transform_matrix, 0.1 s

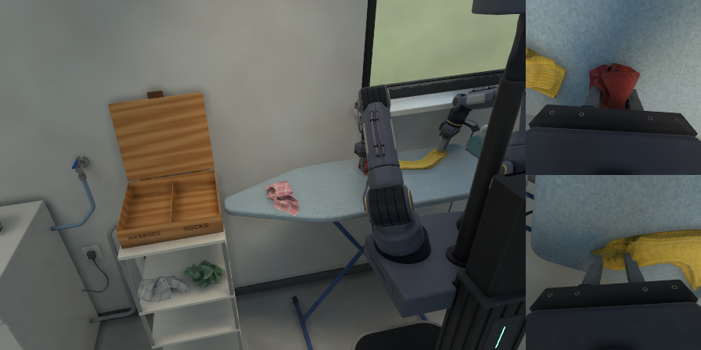R 604 -341 905, 10 18 -98, -58 81 9, 36. L 559 31 895, 0 0 -100, -10 99 0, 32. Base. Camera -713 662 1745, 84 -12 -53, -18 -98 -7
right matrix: -0.810 -0.578 0.102 0.604 -0.556 0.811 0.180 -0.341 -0.187 0.089 -0.978 0.905; gripper: 0.036
left matrix: -0.994 -0.105 -0.001 0.559 -0.105 0.994 0.001 0.031 0.001 0.001 -1.000 0.895; gripper: 0.032
base: 0.000 0.000 0.000

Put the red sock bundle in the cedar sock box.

left matrix: -0.994 -0.105 -0.002 0.559 -0.105 0.994 0.001 0.031 0.001 0.001 -1.000 0.895; gripper: 0.030
